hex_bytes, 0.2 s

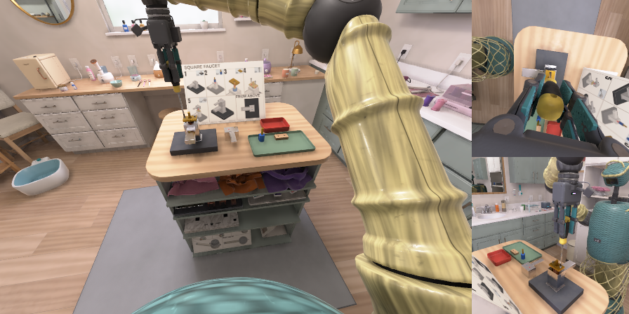R -220 160 628, 0 100 0, 3 0 100, 31. Base. Camera 462, -1 65 76, 100 2 0

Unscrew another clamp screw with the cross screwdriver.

7EE8077FF7F27F82F5FFF800800800
